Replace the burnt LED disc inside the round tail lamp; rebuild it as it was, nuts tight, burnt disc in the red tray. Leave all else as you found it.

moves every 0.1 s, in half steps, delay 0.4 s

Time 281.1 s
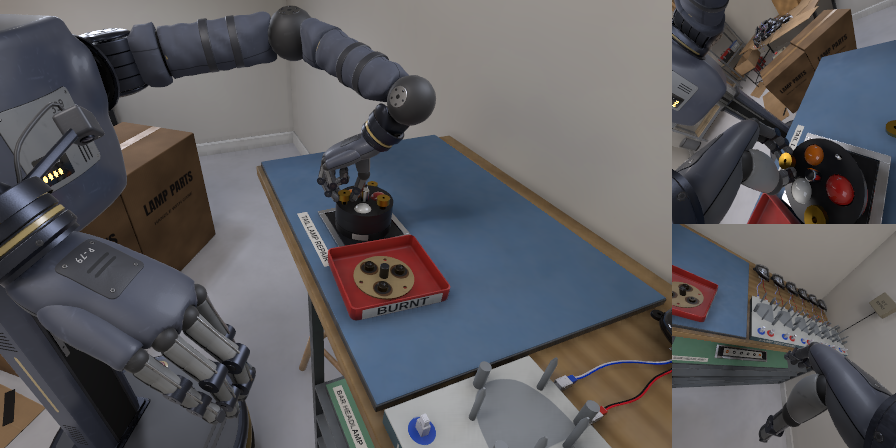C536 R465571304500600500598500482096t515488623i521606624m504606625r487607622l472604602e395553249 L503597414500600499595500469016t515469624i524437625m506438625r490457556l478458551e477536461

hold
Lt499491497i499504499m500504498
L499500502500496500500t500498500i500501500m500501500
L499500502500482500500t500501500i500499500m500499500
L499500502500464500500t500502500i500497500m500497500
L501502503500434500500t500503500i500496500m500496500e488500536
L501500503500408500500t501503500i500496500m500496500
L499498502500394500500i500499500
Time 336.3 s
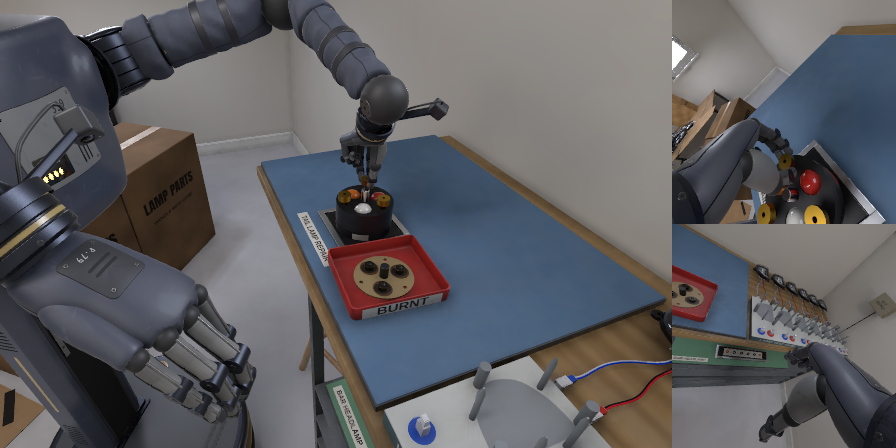C536 R465571304500600500598500482096t515488623i521606624m504606625r487607622l472604602e395554249 L515597428500600500511500401017t516469624i524438625m506437626r490459563l479460557e474522463

L499498502498606499500r500499497l500499498
L499500502498606499500l500499498
L499500502500606500500l500499498e438542589
L499498502500604500500r499499499
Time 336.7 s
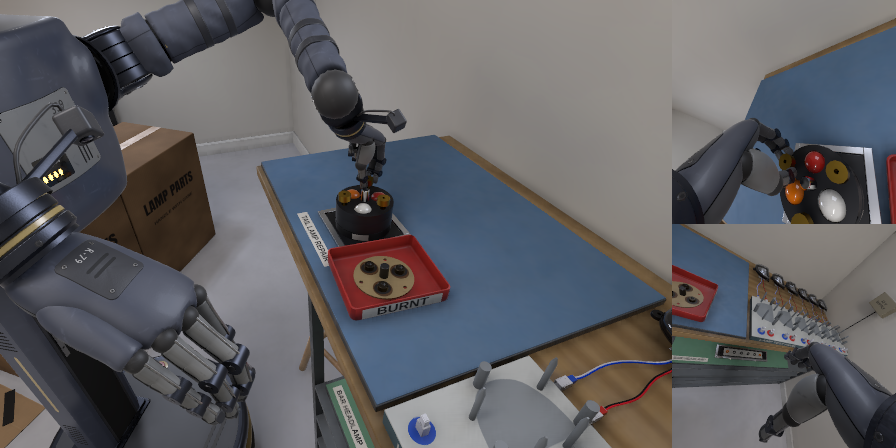C536 R465571304500600500598500482096t515488623i521606624m504606625r487607622l472604602e395554249 L515597428499600500438500422016t516469624i524438625m506437625r490460560l479460554e467519476

L499500502498594499500
L499500502498584499500
L502500501497576501500e478506520
L502500501497572501500
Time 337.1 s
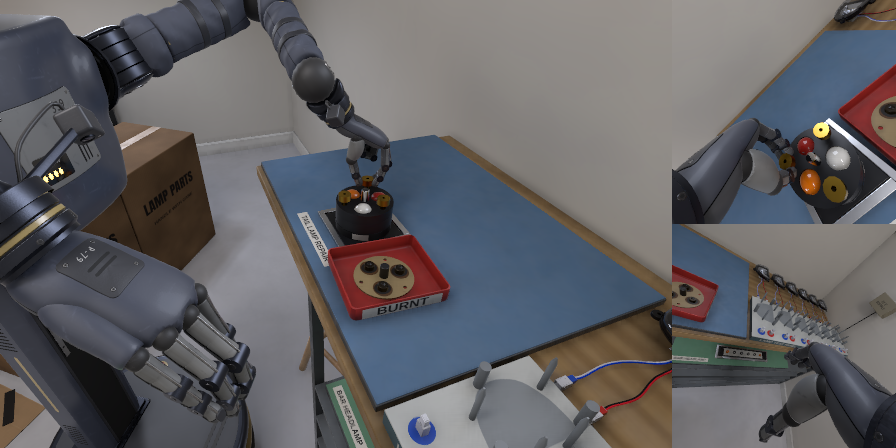C536 R465571304500600500598500482096t515488623i521606624m504606625r487607622l472604602e395554249 L515597428499600501401499490016t516469624i524438626m507437626r490459557l478459552e456525495

L502498501498570499500e496520507
L502498501498570499500e505540503
L502498501500574500500e515556497
L502498501501578498500e524558488
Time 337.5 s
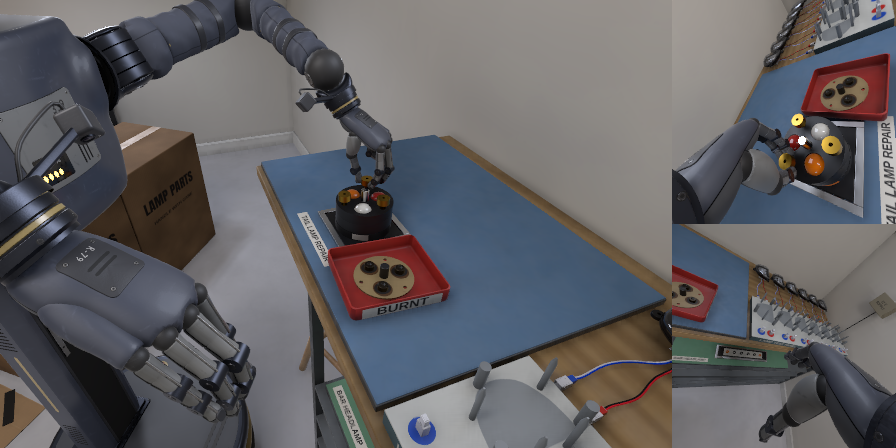C536 R465571304500600500598500482096t515488623i521606624m504606625r487607622l472604602e395554249 L515597428500600501415499552016t516469624i524438626m507437626r490458556l478458551e448530504

L502500501500586500500
L502500501500596500500
L503498499500604500500
L503498499500608500500e564508425
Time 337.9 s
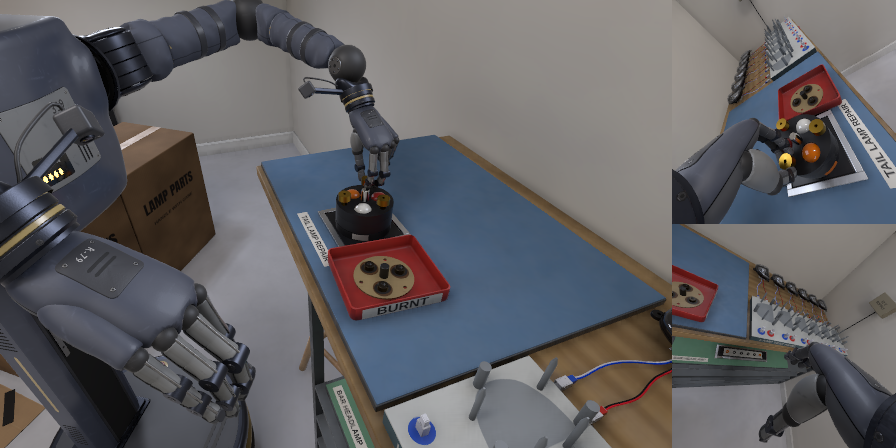C536 R465571304500600500598500482096t515488623i521606624m504606625r487607622l472604602e395554249 L515597428500600500452499588016t516469624i524439626m507437626r490458556l478458551e449537505

L501500498501610498500
Re502500501 L501500498501610498500e561490410
L501500498503608499500
L501500498503608499500e544488412
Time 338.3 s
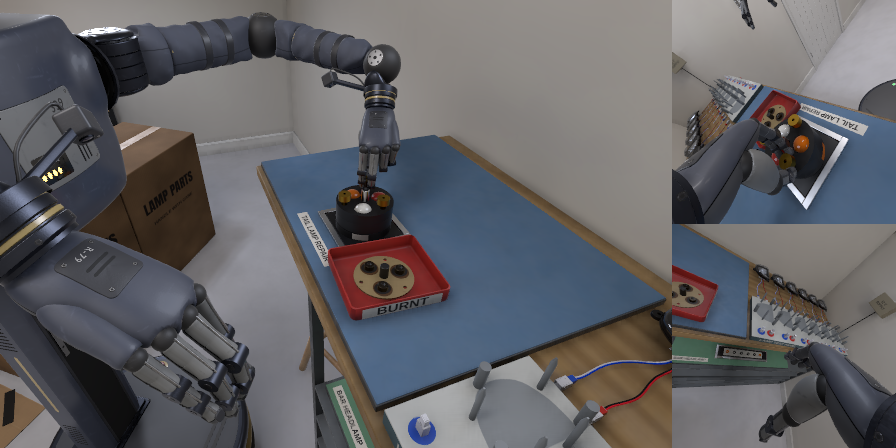C536 R465571304500600500598500482096t515488623i521606624m504606625r487607622l472604602e395553249 L515597429500600500519500598016t516469624i524438626m507437626r490458556l478458551e459544496

L501500498503608499500e536482417
L500500500504610497500t498484495i498508497r500499499e528470429
L500498500504598497500e516464447
L500498500505576498500
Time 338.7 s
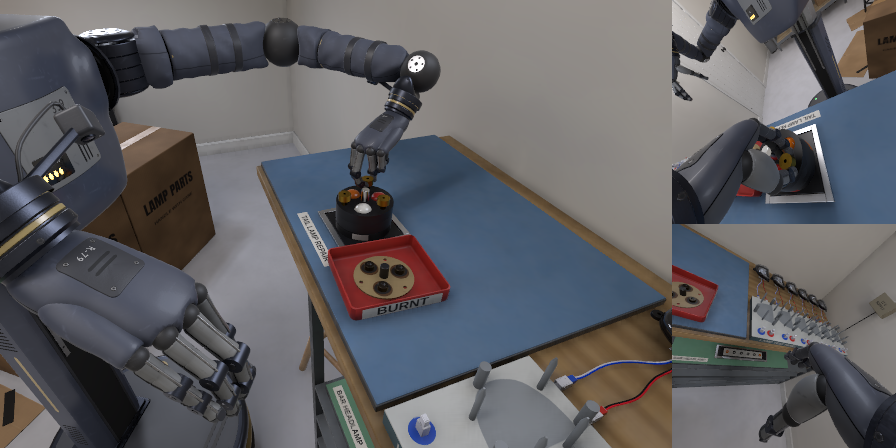C536 R465571304500600500598500482096t515488623i521606624m504606625r487607622l472604602e395554249 L515597428500600499583501555016t517469624i524438626m506438626r490458556l478458551e471544478

L500498500503550499500e504478479
L500498500503524499500
hold
hold
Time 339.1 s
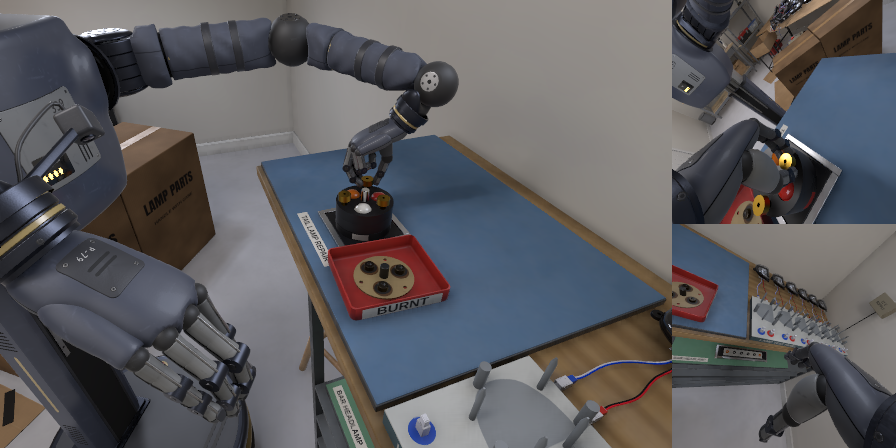C536 R465571304500600500598500482096t515488623i521606624m504606625r487607622l472604602e395553249 L515597428500600498598500482016t517469624i524438625m507437626r490457556l478458551e477539464

Lt498487496i499506498m499507497
L500500500501496498500t499495499i500502499m500503499
L500500500501484498500t500501500i500499500m500499500
L500498500500466500500t500502500i500498500m500498500
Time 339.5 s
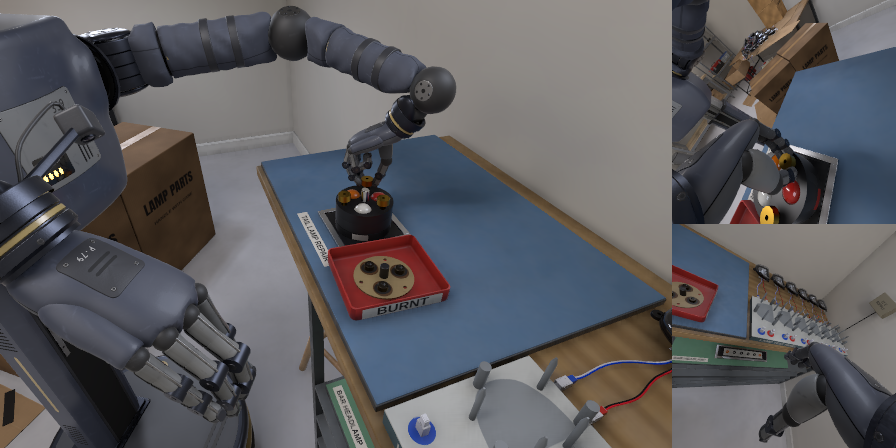C536 R465571304500600500598500482096t515488623i521606624m504606625r487607622l472604602e395553249 L515597428499600499592500461016t516469624i524438625m507437626r490457556l478458551e477536462

L502500501500434500500t500503500i500497500m500497500
L502500501500408500500t501504500i500496500m500497500e490508537
L501500503500396500500t500503500i499496500m500497500r500502503l500501501
L498498504500392500500t499502500r500502506l501502505e470504575
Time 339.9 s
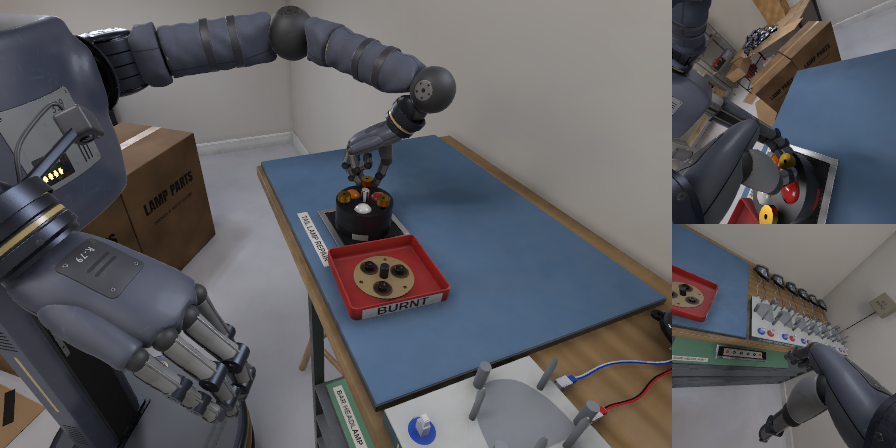C536 R465571304500600500598500482096t515488623i521606624m504606625r487607622l472604602e395553249 L515597428500600500594500465018t516470625i524437625m506436626r490457556l478458551e477536462

L496500503500392500500r500502506l500501504
L499498502498392499500m500500499r500500503l500501502e451496590
L499498502498392499500i500501500r500500502l501502503
L499498502498392499500r500500502e435486586
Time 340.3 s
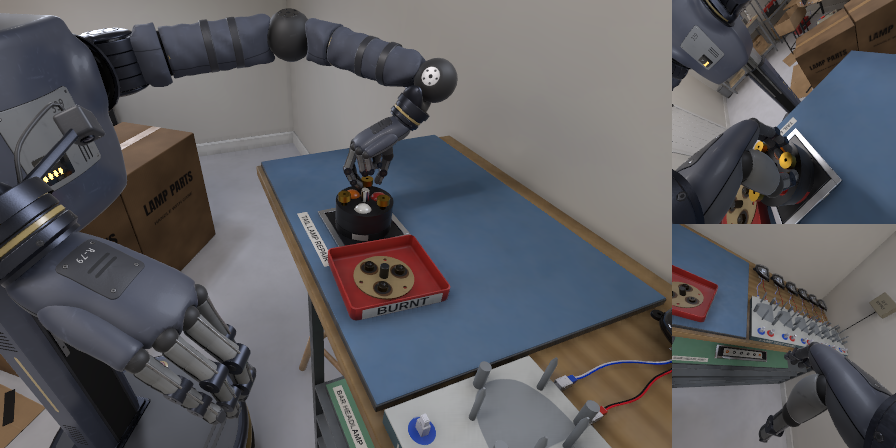C536 R465571304500600500598500482096t515488623i521606624m504606625r487607622l472604602e395553249 L516597428501600500597499525026t516474625i524433625m506432626r490458556l478459551e475538470

L504502497498390499500r500500502
L502504496500392500500m499499501r500500502l500500501
L499500497500404500500r500500502l500499501e446478548
L496498500500414500500e460466529
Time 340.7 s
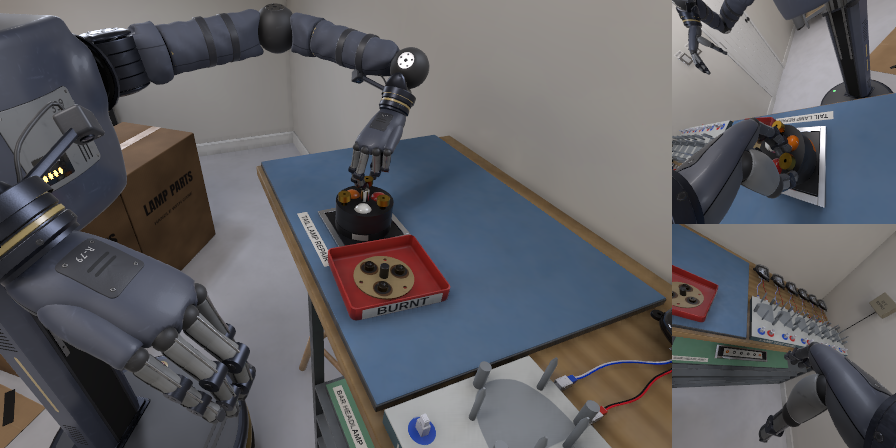C536 R465571304500600500598500482096t515488623i521606624m504606625r487607622l472604602e395553249 L515597429500600501550499587028t515474625i524432625m508432625r490460562l478461556e465538488

L497498501500422500500r500500501l500499501
L498500499498428499500
L499500497500432500500e488498510
L499500497500434500500e496520507
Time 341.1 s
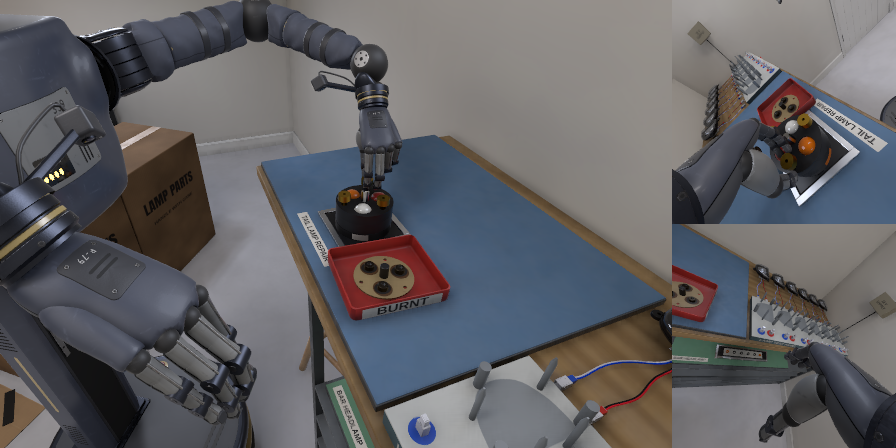C536 R465571304500600500598500482096t515488623i521606624m504606625r487607622l472604602e395554249 L515597428499600501475499597027t515474625i524432625m506432625r490460565l479462558e452535501

L500502500500428500500e506532501
L502500501500422500500
L502498501500416500500
L503498499500404500500
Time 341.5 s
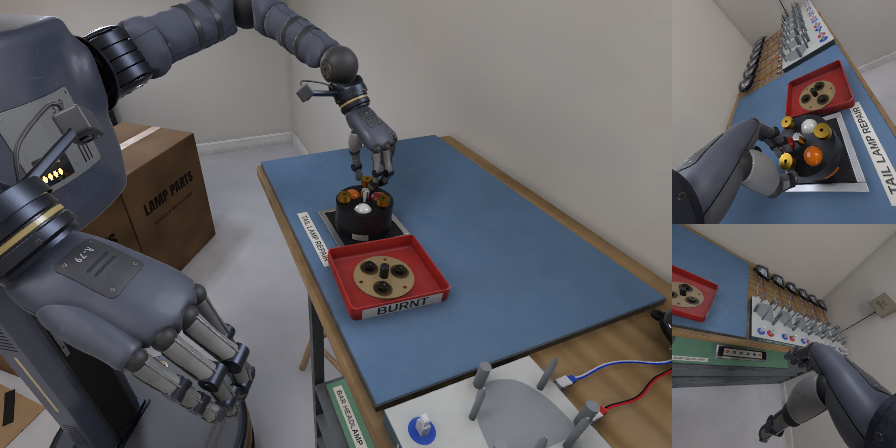C536 R465571304500600500598500482096t515488623i521606624m504606625r487607622l472604602e395553249 L515597428499600500429499570027t515474625i524432625m506432625r490460566l478461559e448530504

L501500498502394501500
L501500498502392501500e567482422
L503500499502392501500
L503500499502390501500
